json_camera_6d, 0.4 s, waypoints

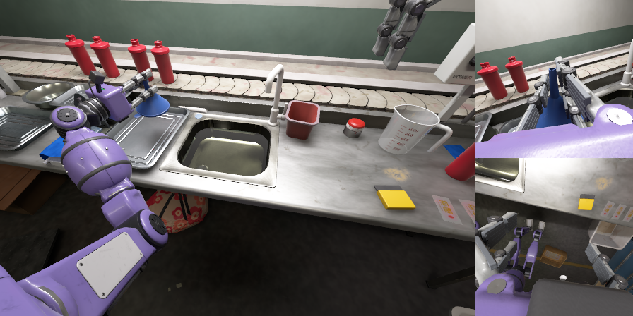R 293 -141 291, 0 69 73, 98 14 -13, 128. L -299 -248 634, 48 -65 58, 87 32 -37, 19. Camera 646, 0 -69 -73
{"right": {"position": [0.293, -0.141, 0.291], "rotation": [0.186, -0.715, 0.674, 0.983, 0.137, -0.126], "gripper": 0.128}, "left": {"position": [-0.299, -0.248, 0.634], "rotation": [-0.054, -0.687, -0.725, 0.874, 0.318, -0.367], "gripper": 0.019}}

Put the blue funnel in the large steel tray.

{"right": {"position": [0.293, -0.141, 0.291], "rotation": [0.186, -0.714, 0.675, 0.983, 0.136, -0.127], "gripper": 0.128}, "left": {"position": [-0.362, -0.201, 0.679], "rotation": [-0.111, -0.718, -0.687, 0.893, 0.231, -0.386], "gripper": 0.000}}
